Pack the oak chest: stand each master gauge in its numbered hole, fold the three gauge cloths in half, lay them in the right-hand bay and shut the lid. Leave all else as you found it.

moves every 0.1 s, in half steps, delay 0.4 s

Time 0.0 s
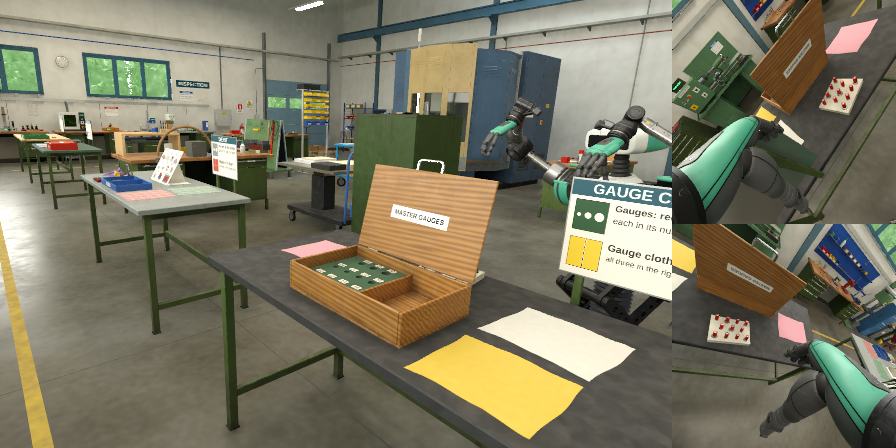C513 R669530695500600500404500472096t515488623i521606624m504606625r487607622l472604602e720529767 L706541590500600500596500528096t515512623i521394624m504394625r487393622l472396602e787538553

hold
B501498501
B503494502
B505488505
B508481507
B511474510
B514467512
B516462514
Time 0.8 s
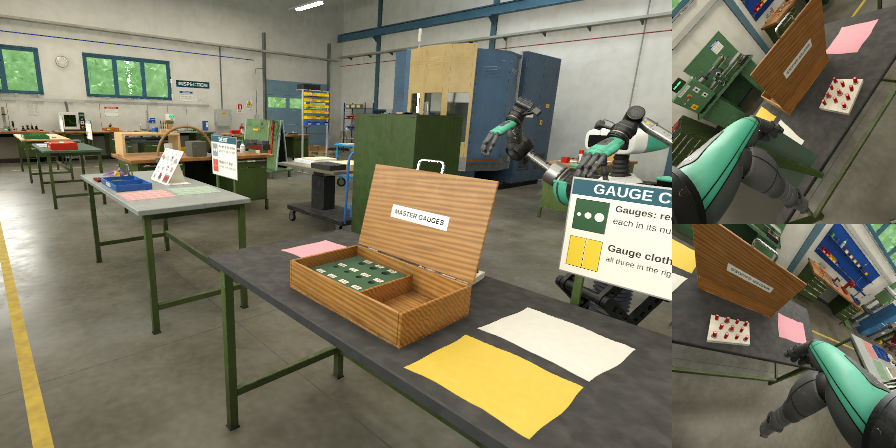C513 R668530696500600500404500472096t515488623i521606624m504606625r487607622l472604602e719529768 L705541590500600500596500528096t515512623i521394624m504394625r487393622l472396602e786538554

B519456516
B521452518
B523447521
B525443522
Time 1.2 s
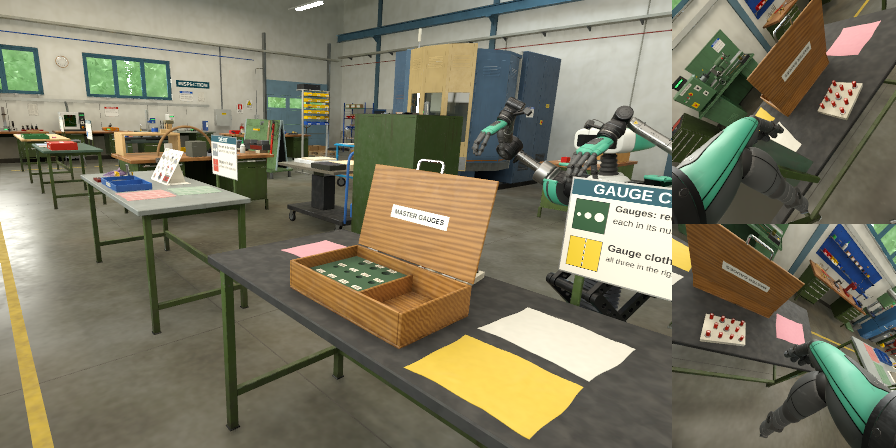C513 R660530701500600500405500469096t515488623i521606624m504606625r487607622l472604602e710529774 L700541597500600500595500531096t515512623i521394624m504394625r487393622l472396602e783538562

B527439523
B529436524
B530433525
B531431526
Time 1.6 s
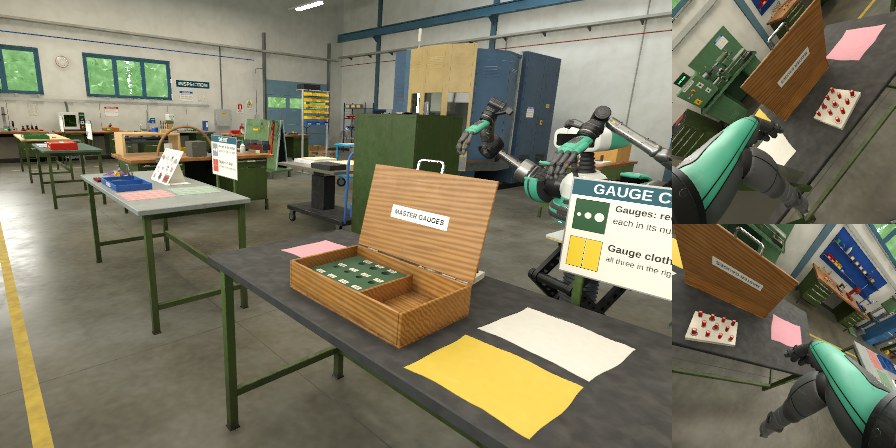C513 R645530711500600500407500464096t515488623i521606624m504606625r487607622l472604602e692529785 L690541609500600500593500536096t515512623i521394624m504394625r487393622l472396602e775538577

B531430527
B531429527
B531429527
B531429527
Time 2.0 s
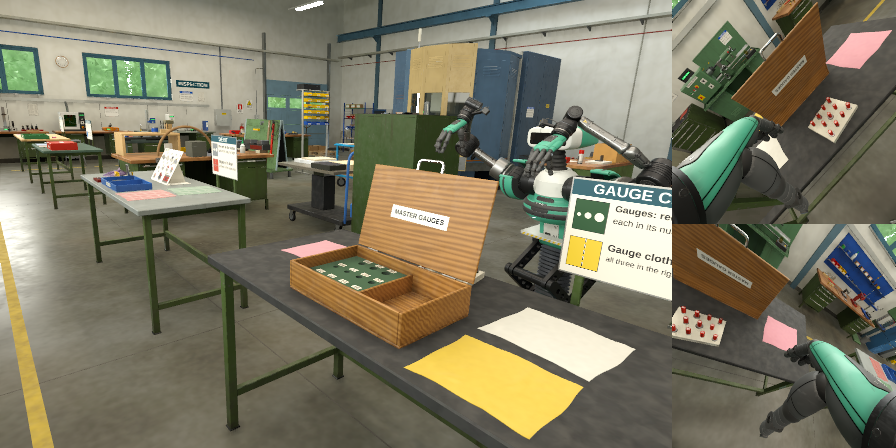C513 R624530722500600500409500458096t515488623i521606624m504606625r487607622l472604602e666529799 L676541624500600500591500542096t515512623i521394624m504394625r487393622l472396602e764538597

B531431526
B530432525
B529435525
B528437524
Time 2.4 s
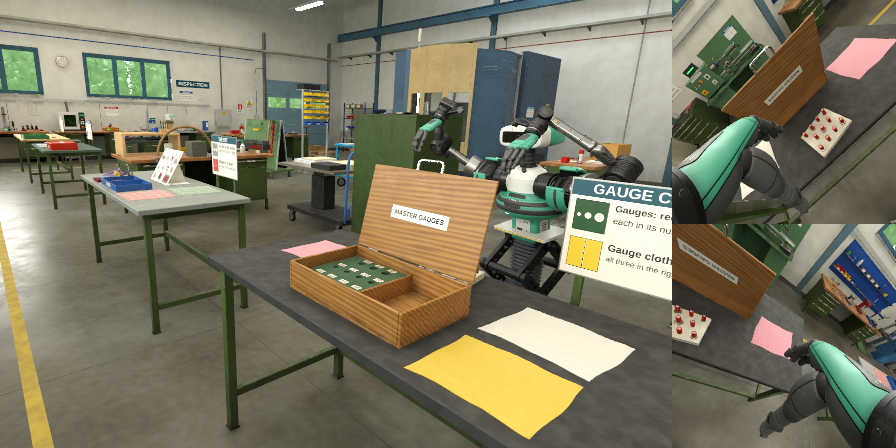C513 R600530733500600500413500451096t515488623i521606624m504606625r487607622l472604602e637529813 L660541639500600500587500549096t515512623i521394624m504394625r487393622l472396602e749538619

B526441523
B524445521
B522450519
B520454517
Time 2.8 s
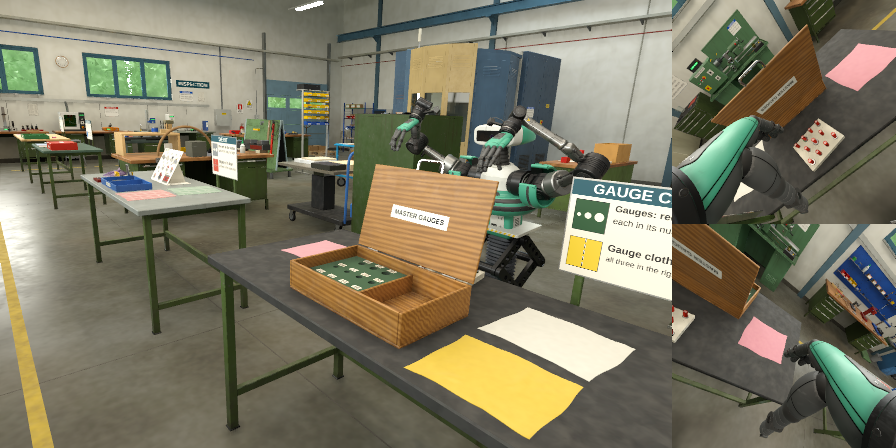C513 R579530741500600500416500445096t515488623i521606624m504606625r487607622l472604602e607529824 L645541651500600500584500554096t515512623i521394624m504394625r487393622l472396602e734538639

L503500498 B518459515
B515465513
B512472511
B509478509
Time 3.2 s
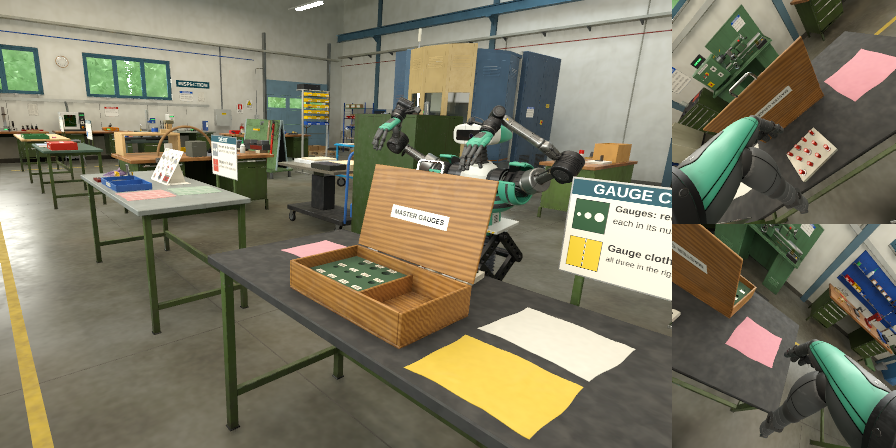C513 R558530747500600500420500440096t515488623i521606624m504606625r487607622l472604602e583529831 L629541662500600500580500560096t515512623i521394624m504394625r487393622l472396602e720538654

B507484506
B504490503
hold
hold
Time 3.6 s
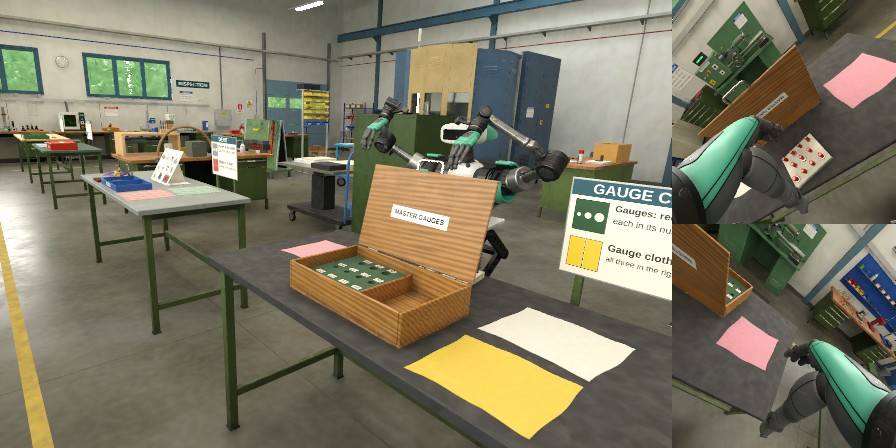C513 R545531750501600500422500437096t515488623i521606624m504606625r487607622l472604602e567529835 L620541667501600500578500563096t515512623i521394624m504394625r487393622l472396602e710538663

hold
L504508489
L503520478500498500500
L507540457500496500500
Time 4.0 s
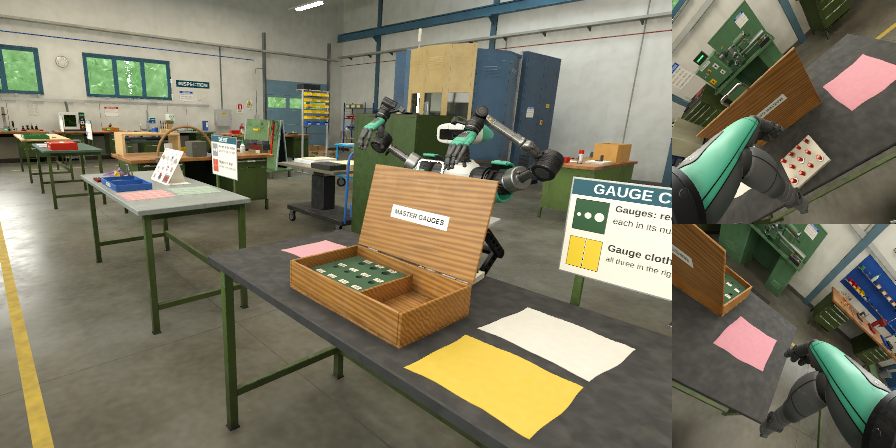C513 R542531751500600500423500436096t515488623i521606624m504606625r487607622l472604602e561529836 L618541668501600500577500563096t515512623i521394624m504394625r487393622l472396602e707538666

L512556440500494500500
L516566426500492500500
L515568422500492500500
L515570422500492500500
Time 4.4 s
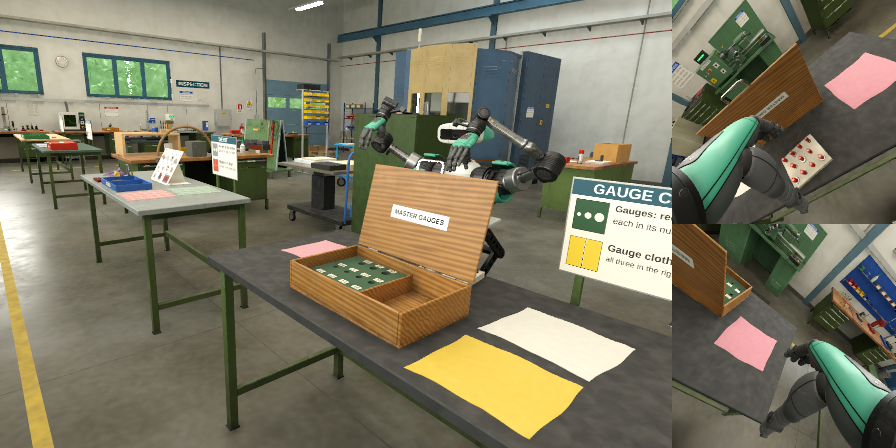C513 R543530750500600500423500436096t515488623i521606624m504606625r487607622l472604602e562529836 L619543666500600500577500564096t515512623i521394624m504394625r487393622l472396602e708539666

L514570423500492500500
L515570425498492501500
L514570423498492501500
L515568422498492501500
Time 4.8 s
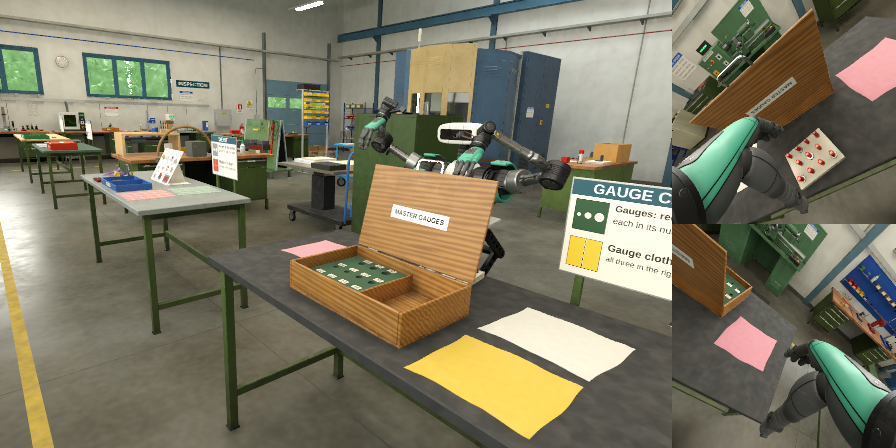C513 R543530750500600500423500436096t515488623i521606624m504606625r487607622l472604602e562529836 L622557650501600501573499568096t515512623i521394624m504394625r487393622l472396602e714547665

L514568423500492500500
L515570425500492500500
L513572426498492501500
L515576428498492501500e506512501
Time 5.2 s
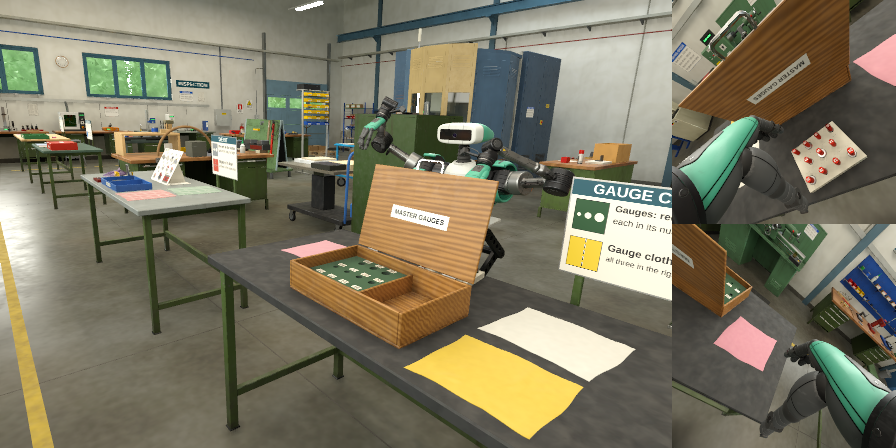C513 R543530750500600500423500436096t515488623i521606624m504606625r487607622l472604602e562529836 L625572635500600500570500572096t515512623i521394624m504394625r487393622l472396602e720554665

L514578433498492501500e504510499
L511584443498492501500e500510497
L509592453500494500500e498514497
L504592466500496500500
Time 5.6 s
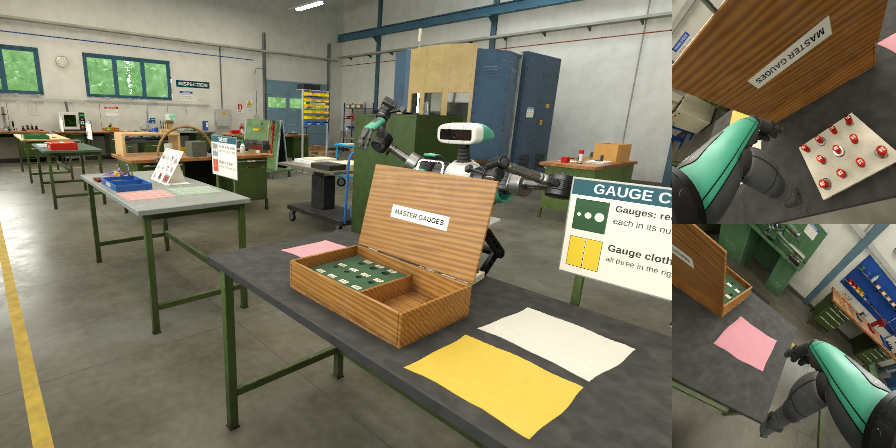C513 R543530750500600500423500436096t515488623i521606624m504606625r487607622l472604602e562529836 L628586619500600500566500575096t515512623i521394624m504394625r487393622l472396602e721558665

L504588476498496501500
L505570486
L502546493
L500520497
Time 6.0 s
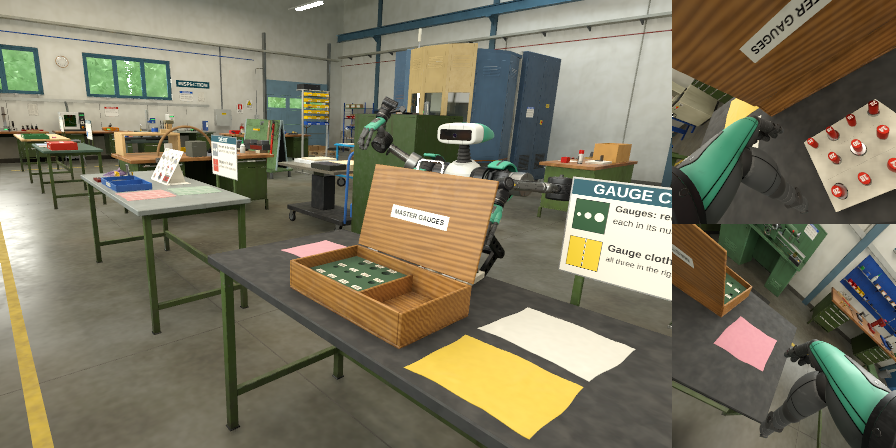C513 R543530750500600500423500436096t515488623i521606624m504606625r487607622l472604602e562529836 L630602609500600501562500578096t515512623i521394624m504394625r487393622l472396602e721561665

L500506500
hold
hold
hold
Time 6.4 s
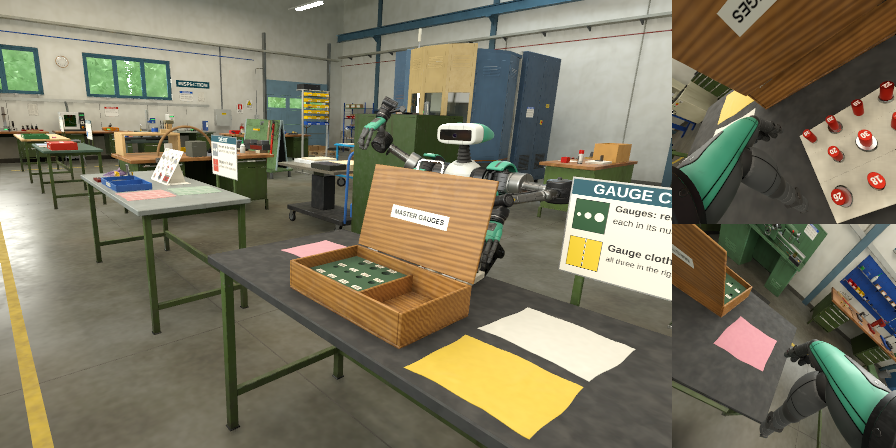C513 R543530750500600500423500436096t515488623i521606624m504606625r487607622l472604602e562529836 L630616605499600500561500579096t515512623i521394624m504394625r487393622l472396602e721563665

hold
L500506500
L503516500
L506530501
L508540501
L511548501500498500500
L511552501
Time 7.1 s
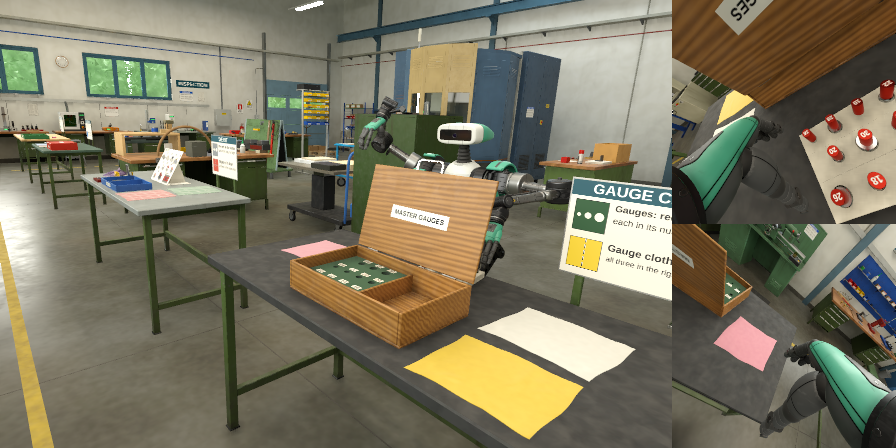C513 R543530750500600500423500436096t515488623i521606624m504606625r487607622l472604602e562529836 L630617605499600500561500579096t515512623i521394624m504394625r487393622l472396602e721563665

L510554503
L507550502
L502538506
L495520509
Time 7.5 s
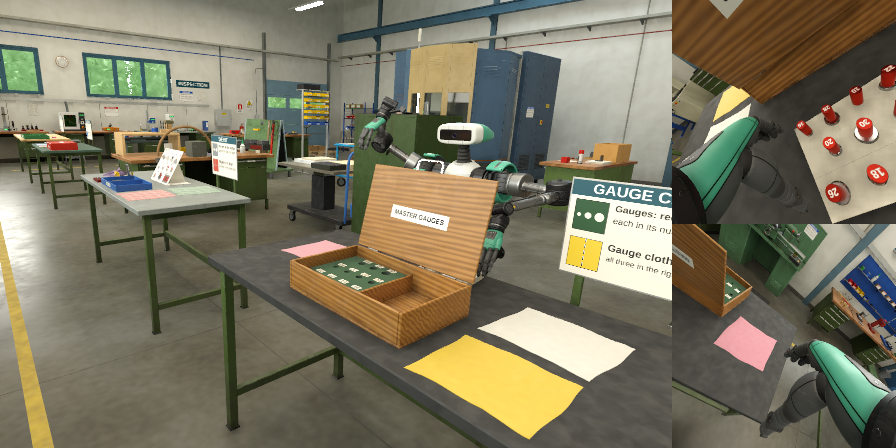C513 R543530750500600500423500436096t515488623i521606624m504606625r487607622l472604602e562529836 L632625606500600500561500580096t515512623i521394624m504394625r487393622l472396602e721565665

L490506510
L489500509
L492500509
L492500509
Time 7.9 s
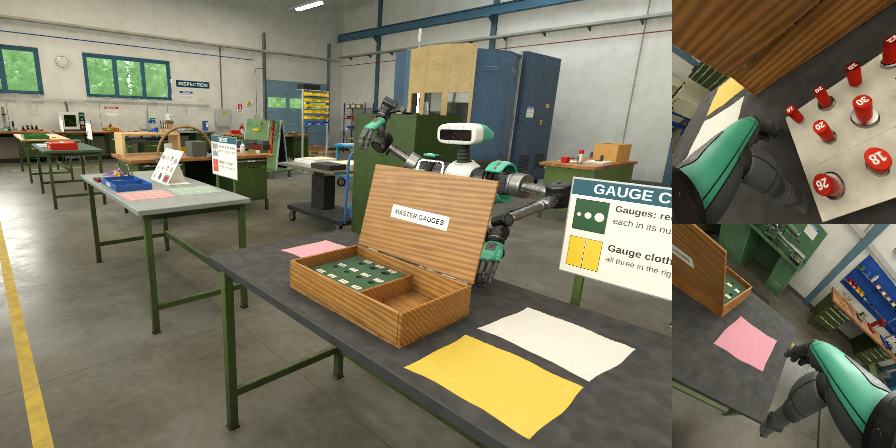C513 R543530750500600500423500436096t515488623i521606624m504606625r487607622l472604602e562529836 L633635606500600500560500580096t515512623i521394624m504394625r487393622l472396602e721567665

L492498506
L494498505
Lt504501500
hold
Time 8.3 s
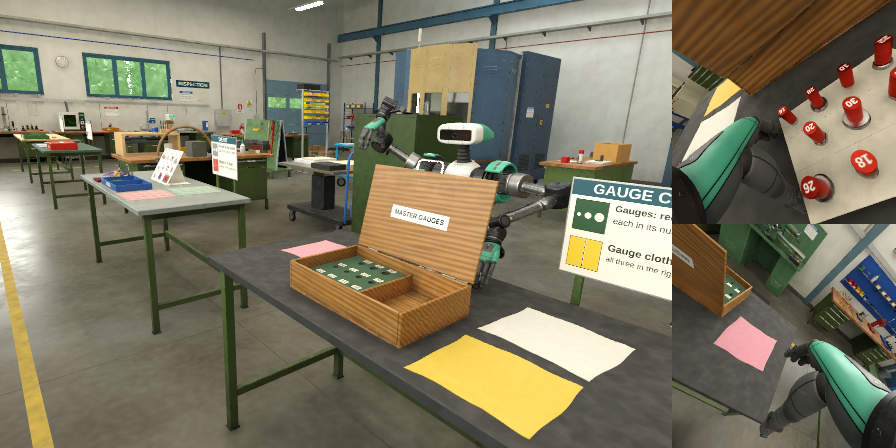C513 R543530750500600500423500436096t515488623i521606624m504606625r487607622l472604602e562529836 L631636608500600500560500580096t514512623i521394624m504394625r487393622l472396602e720567665

Lt505501500
Lt506501500i502500500
Lt507502500
L494498505
Lt507502500i502499500
L492498509t508502500
L490498510
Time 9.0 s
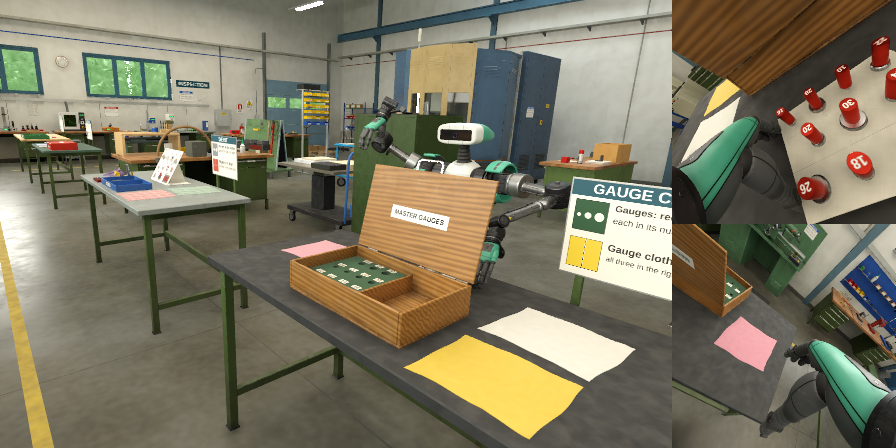C513 R543530750500600500423500436096t515488623i521606624m504606625r487607622l472604602e562529836 L631636608500600500560500580096t512511623i520394624m504394625r487393622l472396602e720567665

L487498510t509502500i503500500
L487498510t510502500i503500500
Lt511502500
Lt512502500i504499500
Lt513502500
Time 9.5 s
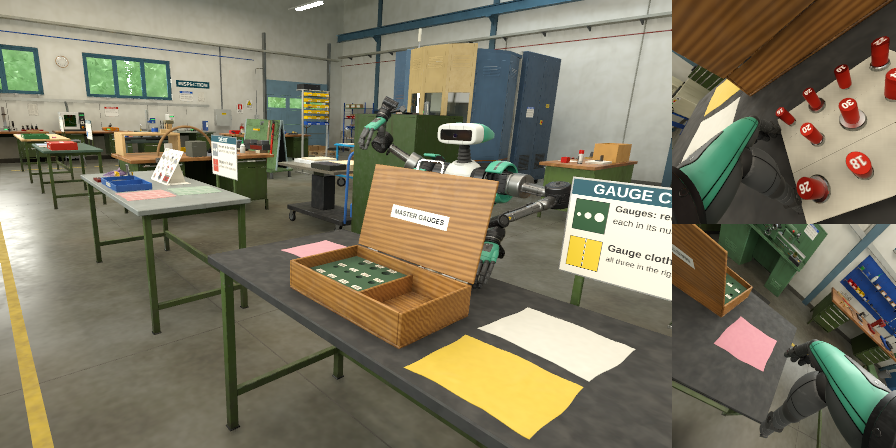C513 R543530750500600500423500436096t515488623i521606624m504606625r487607622l472604602e562529836 L631636609500600500560500580096t512512623i520394624m504394625r487393622l472396602e720567665

hold
Lt512502500
Lt512502500
hold
hold
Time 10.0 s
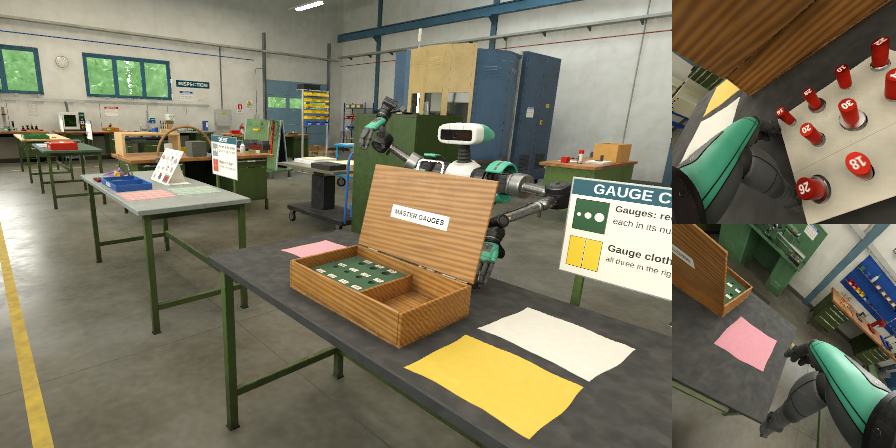C513 R543530750500600500423500436096t515488623i521606624m504606625r487607622l472604602e562529836 L631636609500600500560500580096t513512623i521394624m504394625r487393622l472396602e720567664

hold
Lt507500500
L494498505t506500500i500499499
Lt505500500
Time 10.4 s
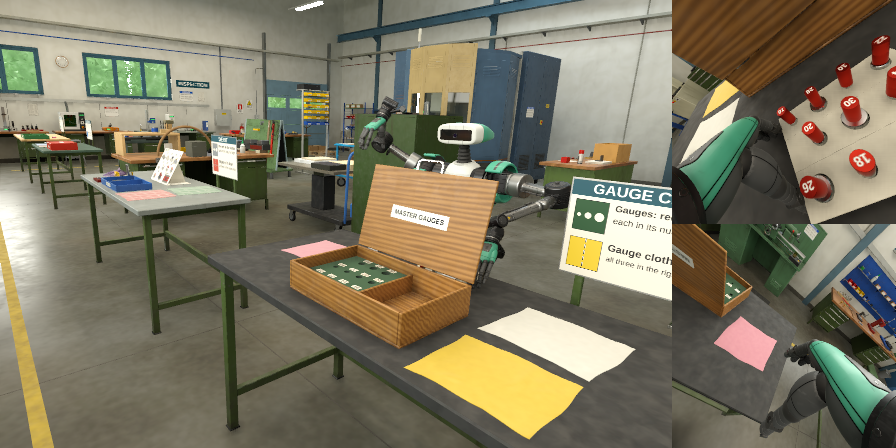C513 R543530750500600500423500436096t515488623i521606624m504606625r487607622l472604602e562529836 L630636609500600500561500580096t517513623i523395624m504394625r487393622l472396602e720567664

Lt504499500i499499499
Li499497499
Lt503499500i499495498
Lt504499501i500497499
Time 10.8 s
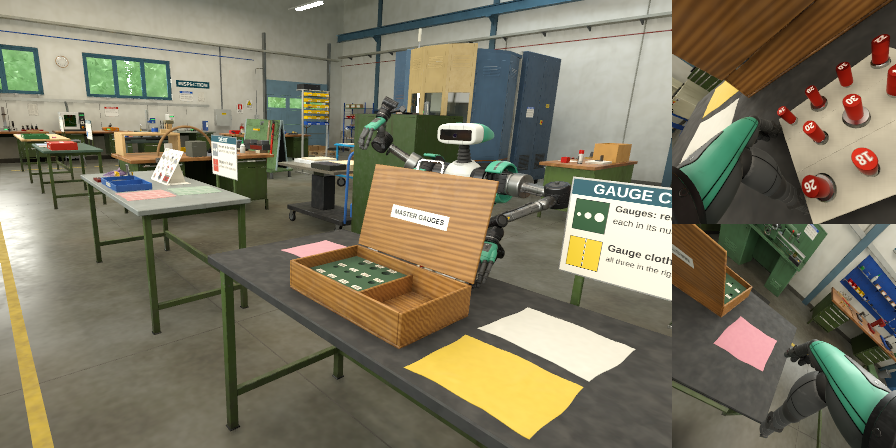C513 R543530750500600500423500436096t515488623i521606624m504606625r487607622l472604602e562529836 L630636609500600500561500579096t519514623i523394624m504394625r487393622l472396602e720567664

Li500499500
Lt503498501
Lt501498501
L497498502t500498500
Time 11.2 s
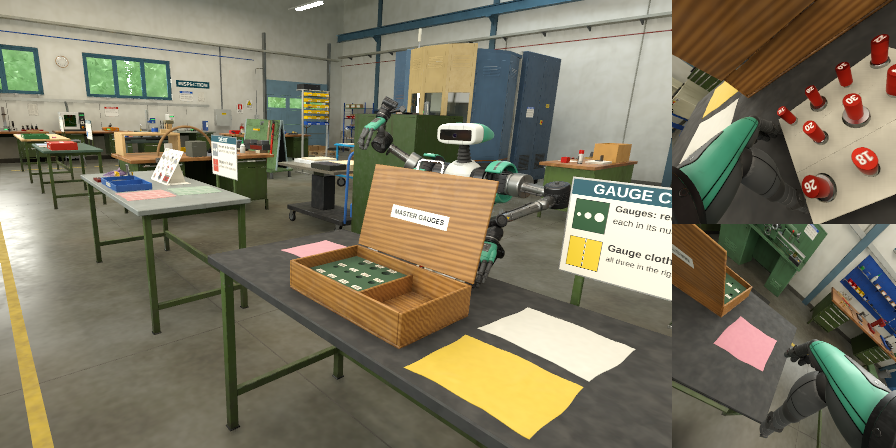C513 R543530750500600500423500436096t515488623i521606624m504606625r487607622l472604602e562529836 L629636610500600500561500580096t519513623i521395624m504394625r487393622l472396602e720567664

L495498506t499498500
L490500510500502500500
L484500518e489492496
L475498527500504500500t501500500
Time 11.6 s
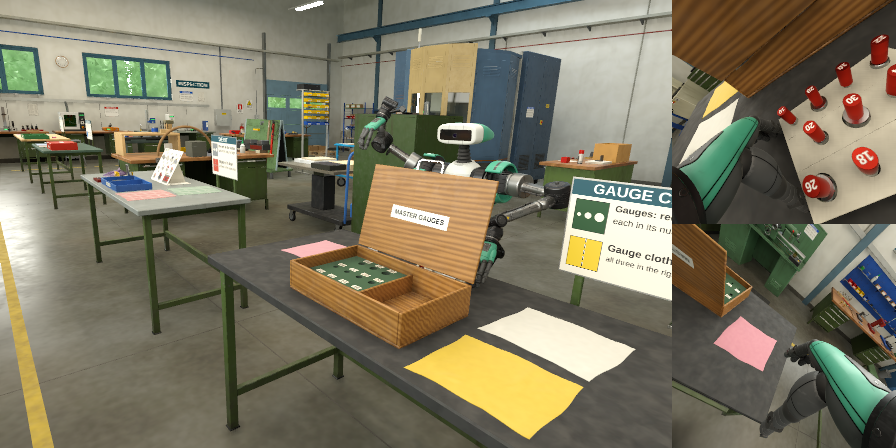C513 R543530750500600500423500436096t515488623i521606624m504606625r487607622l472604602e562529836 L629636610499600500561500580096t519513623i522394624m504394625r487393622l472396602e720567664

L468498537500506500500
L463500544500508500500t505500500i503501501
L457498549500510500500t507501500i507502502
L460498544499508498500t507500500
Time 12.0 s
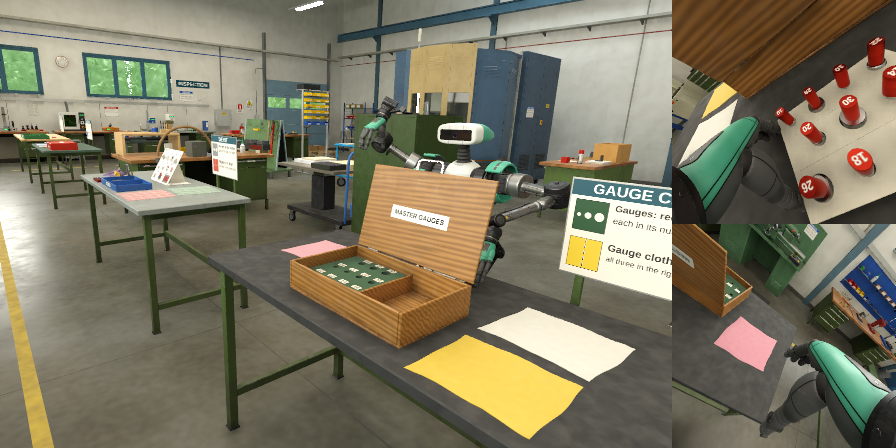C513 R543530750500600500423500436096t515488623i521606624m504606625r487607622l472604602e562529836 L628636611500600500561500579096t514511623i519393624m504394625r487393622l472396602e719566664

L462498542500508500500t506498501i507503502
L464498541500508500500t506499500
L465498543500508500500i506504502
L463500544500510500500i507504502
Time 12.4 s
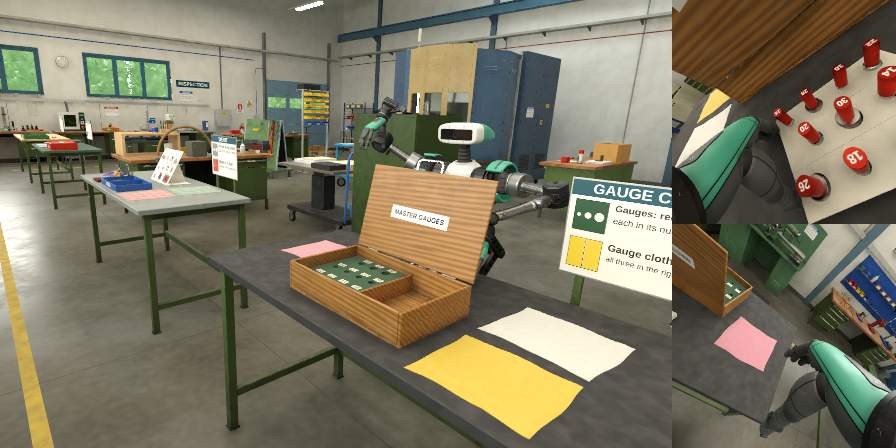C513 R543530750500600500423500436096t515488623i521606624m504606625r487607622l472604602e562529836 L623636617500600500563500578096t513510623i517393623m504394625r487393622l472396602e717566663

L463500544
L463498544500508500500i507503501
L464500545502508499500t502499500
L464500545502508499500e475494494
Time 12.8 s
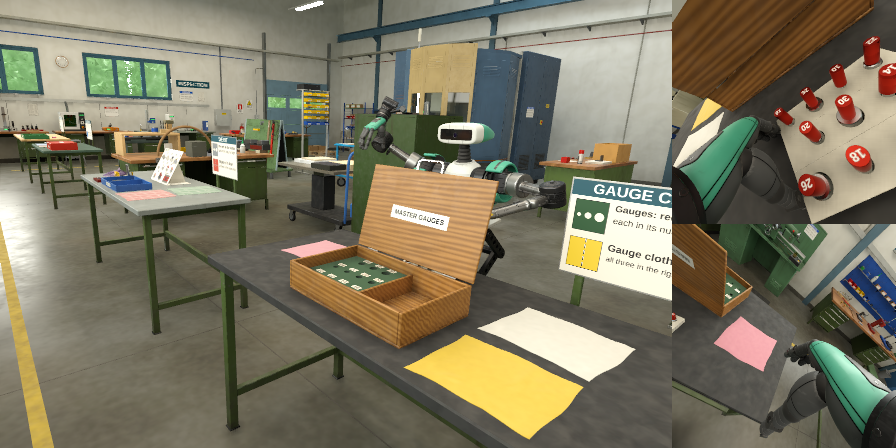C513 R543530750500600500423500436096t515488623i521606624m504606625r487607622l472604602e562529836 L617636624500600500565500576096t516509623i519393624m504394625r487393622l472396602e713566662

L466498544500508500500t501500500i506504501e475492494
L466498544500508500500
L464498545500508500500t501500500
L464498545500508500500
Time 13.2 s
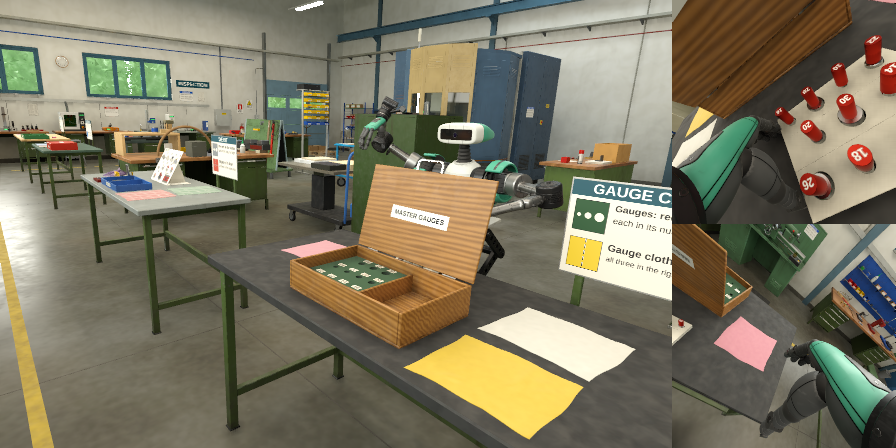C513 R543530750500600500423500436096t515488623i521606624m504606625r487607622l472604602e562529836 L611636631500600500568500573096t518509623i521394624m504394625r487393622l472396602e709566661

L466498544500508500500
L466498541500508500500t501500500i505505501
L469498539i505506502
L474498535501506502500i504507502
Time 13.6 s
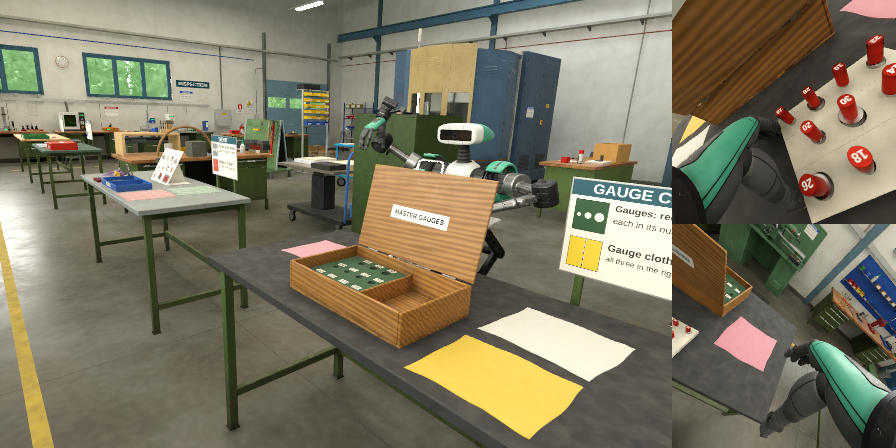C513 R543530750500600500423500436096t515488623i521606624m504606625r487607622l472604602e562529836 L605636638500600500570500572096t516508623i521395624m504394625r487393622l472396602e705565660

L482498526500506500500i504508503
L488498520i503509503
Lt502499501i503510503
Li503510502
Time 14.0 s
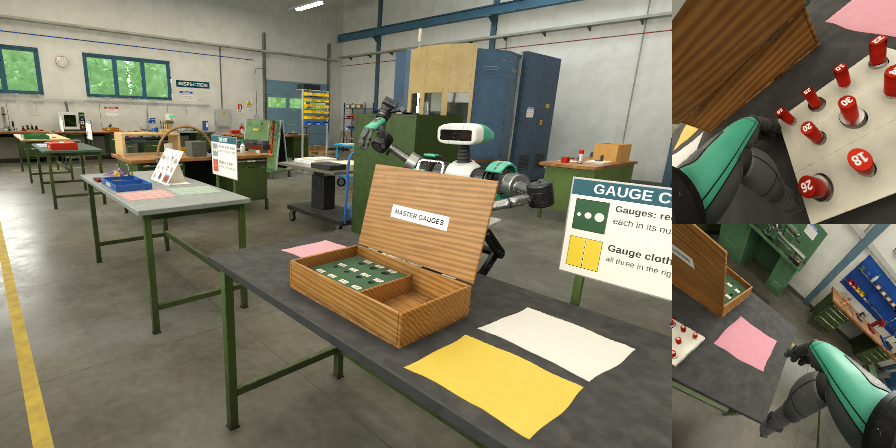C513 R543530750500600500423500436096t515488623i521606624m504606625r487607622l472604602e562529836 L599636644500600500571500570096t515509623i522396624m504394625r487393622l472396602e700566659

hold
hold
Li502504501
Li502504501
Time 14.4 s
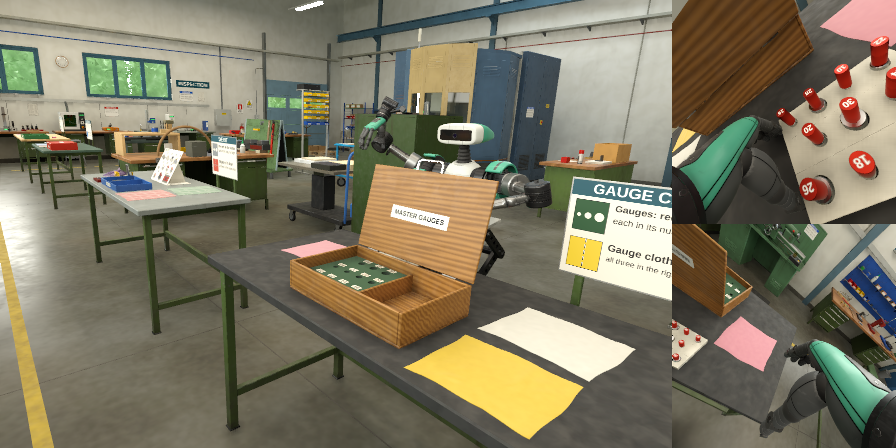C513 R543530750500600500423500436096t515488623i521606624m504606625r487607622l472604602e562529836 L597636647500600499572501569096t515509623i522399626m504394625r487393622l472396602e698566659

hold
Li501504501
hold
Li501503501
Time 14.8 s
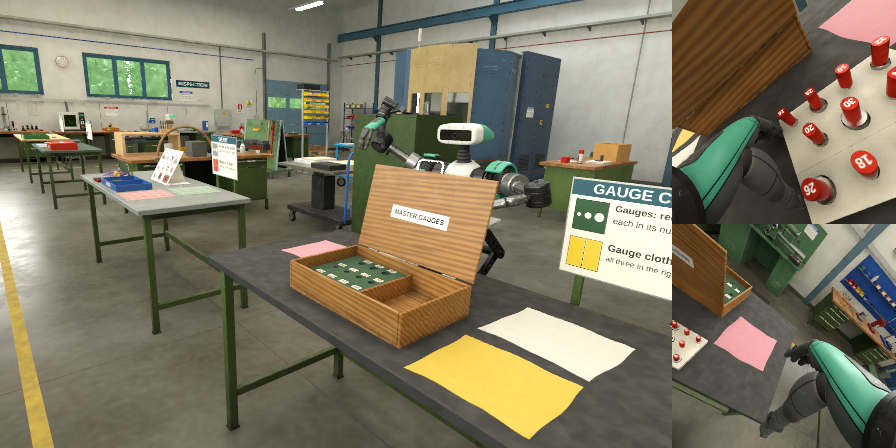C513 R543530750500600500423500436096t515488623i521606624m504606625r487607622l472604602e562529836 L597636647500600500572500569095t516508623i522403626m504394625r487393622l472396602e698566659

Lt499503500i501502500
Lt499504500
Li500501500
Lt499501500i500502501
hold
L498500504i500501500
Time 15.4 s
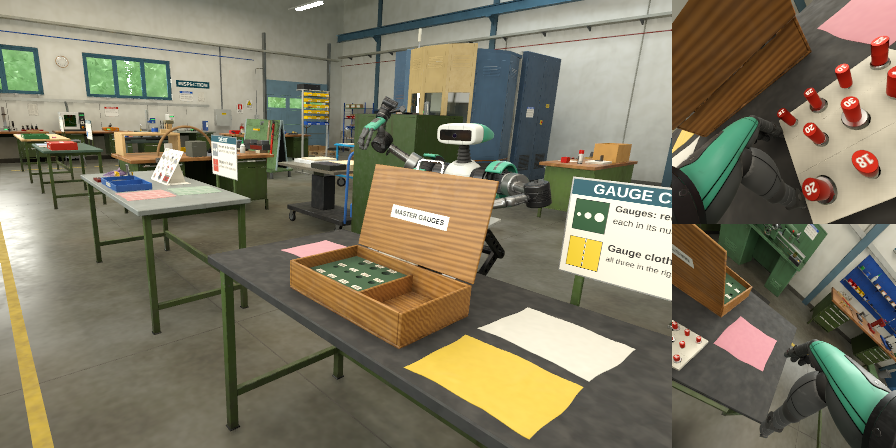C513 R543530750500600500423500436096t515488623i521606624m504606625r487607622l472604602e562529836 L597636648500600500573500569095t516509623i522404627m504394625r487393622l472396602e698566659

L495500506i500498499
L488500514i501496499
L482500522i501496499
L473500534
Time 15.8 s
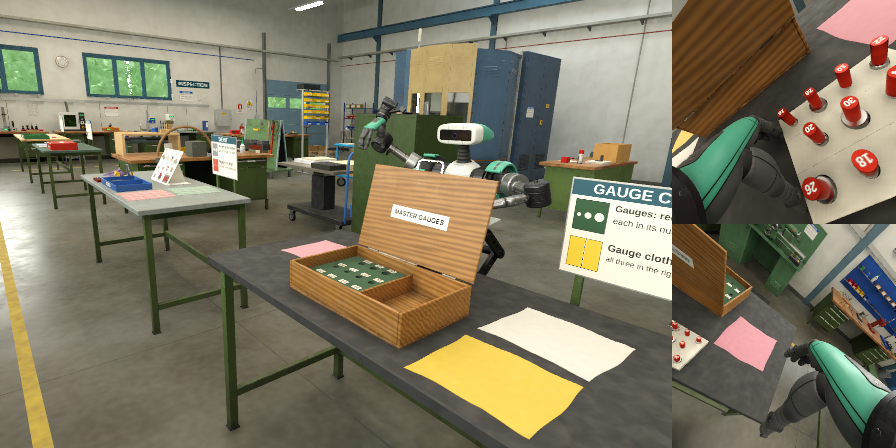C513 R543530750500600500423500436096t515488623i521606624m504606625r487607622l472604602e562529836 L596636648500600500573500568096t515512623i521405627m504394625r487393622l472396602e698566659

L465500543t504501500i504497499e464494500
L461498551501504502500t507502500i504497500
L459498552t509503500i505499500
L464498548t509504499i505500500
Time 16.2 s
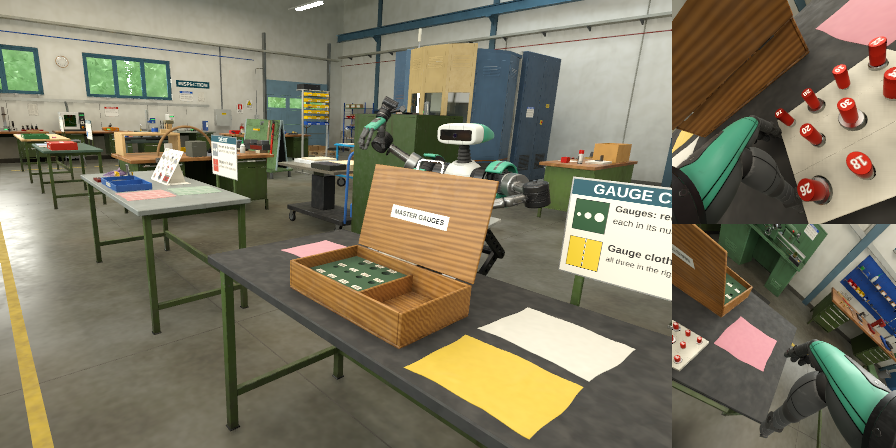C513 R543530750500600500423500436096t515488623i521606624m504606625r487607622l472604602e561529836 L595636649500600499573500569096t512511623i518403626m504394625r487393622l472396602e696566659

L466500547t510504499
L464498545500502500500t510504499i505501501
L464498545
L463498547t507503500e459496506
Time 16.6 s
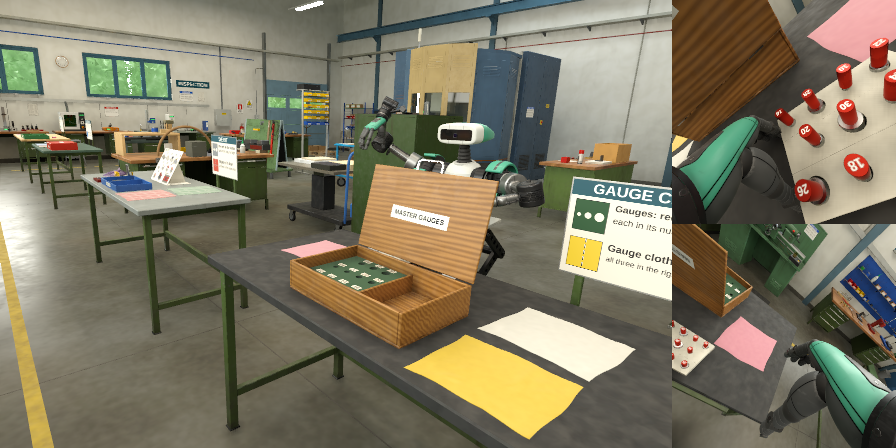C513 R543530750500600500423500436096t515488623i521606624m504606625r487607622l472604602e562529836 L589636656500600500573500569096t510510623i518402626m504394625r487393622l472396602e689565659

L464498548t508503499i504498499e458496508
L464498548i504497499e455498510
L463500547e457502510
L464498545e459502512
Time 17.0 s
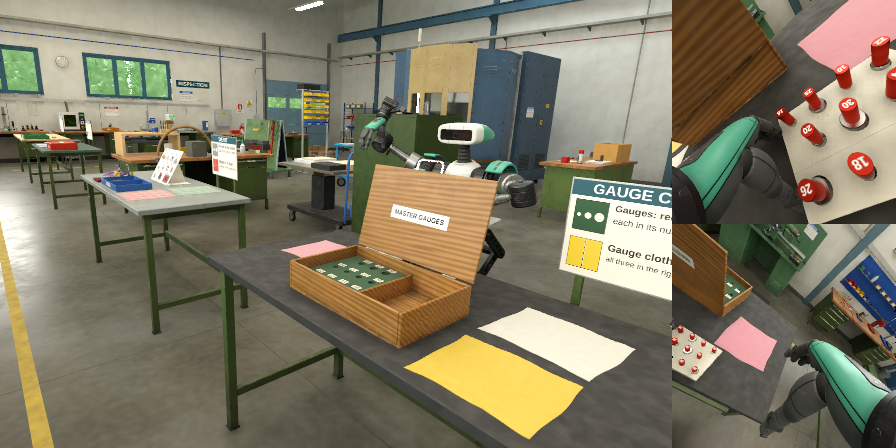C513 R543530750500600500423500436096t515488623i521606624m504606625r487607622l472604602e562529836 L583636664500600500573500568096t515512623i521403627m504394625r487393622l472396602e682566660

L464498545t507502499e457502513
L464498545t506502499i502497499e460502514
L464498545501504502500e458502515
L466498547t504502499
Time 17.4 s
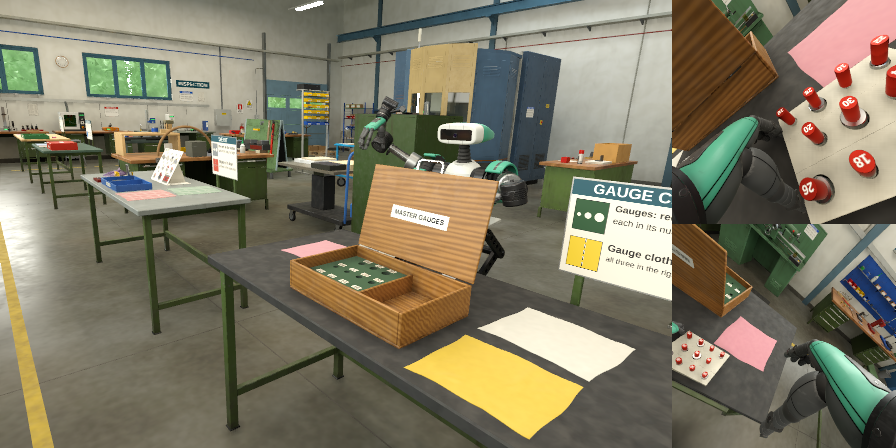C513 R543530750500600500423500436096t515488623i521606624m504606625r487607622l472604602e562529836 L577636671500600500573500568096t517512623i522403626m504394625r487393622l472396602e674566662

L464498548t501502499i502499500
L464498548t499503499
L464498548t502503499i503501501
L466498547t499503499
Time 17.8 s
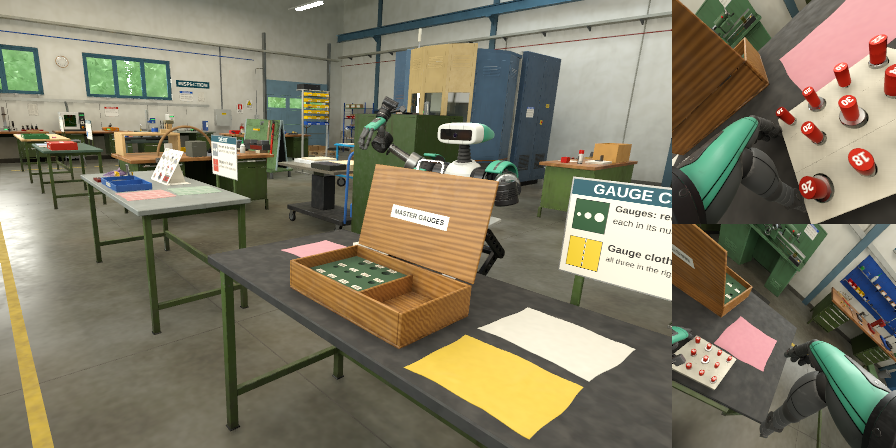C513 R543530750500600500423500436096t515488623i521606624m504606625r487607622l472604602e562529836 L571636679500600500574500568096t517512623i521402626m504394625r487393622l472396602e667566664

L466498547t504503499i504502501
L466498547t500502499e457498526
L466498547t505502499i504501500
L467498546t501501500
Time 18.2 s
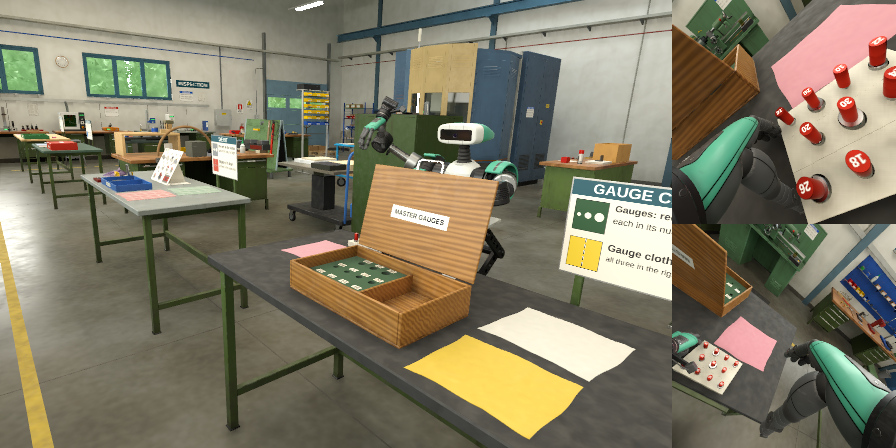C513 R543530750500600500423500436096t515488623i521606624m504606625r487607622l472604602e562529836 L565636686500600500574500568096t513512622i520401626m504394625r487393622l472396602e659567667

L469498542t507501500
L476498534i504502501
L484498525
L489498516
